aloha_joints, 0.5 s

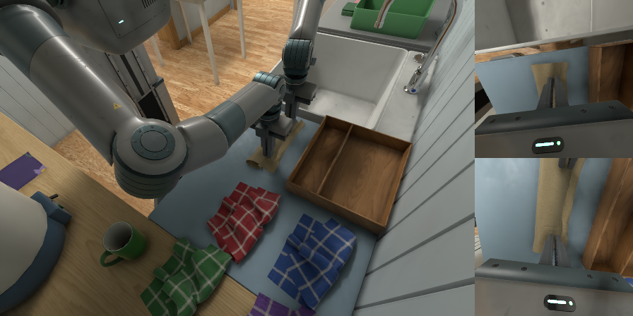R joints 68 16 -102 100 -115 77 1, 498 -1 39, 0 0 -100, 100 -4 0, 6. L joints 66 36 -99 109 63 -75 -15, 504 161 39, 0 0 -100, 100 -3 0, 6. Torso joints 879. Base. Camera 713 -423 669, -38 46 -81, 85 52 -11
[1.144, 0.636, -1.722, 1.894, 1.097, -1.311, -0.257, 0.05, 1.182, 0.280, -1.775, 1.743, -2.009, 1.340, 0.019, 0.05, 0.879, 0.000, 0.000, 0.000]

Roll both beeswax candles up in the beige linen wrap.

[1.128, 0.606, -1.719, 1.788, 1.109, -1.274, -0.325, 0.07, 1.166, 0.263, -1.777, 1.638, -1.997, 1.302, -0.063, 0.05, 0.878, 0.000, 0.000, 0.000]
